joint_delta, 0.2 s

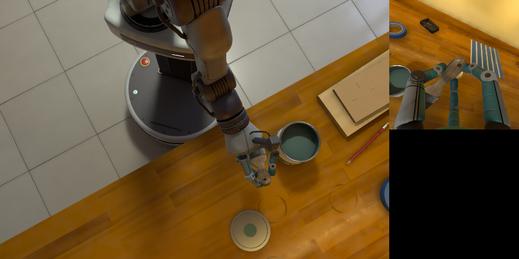R joints -47 31 136 -48 100, 372 340 1155, 59 64 -50, 67 -73 -14, 27, tips 0 -22 123, 17 10 122, -17 10 121. Torso joints 795. Camera 435 219 1915, -15 -5 -99, -28 96 -1

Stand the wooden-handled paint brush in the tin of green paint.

R433534505392444485t500510496i496492498m501493499
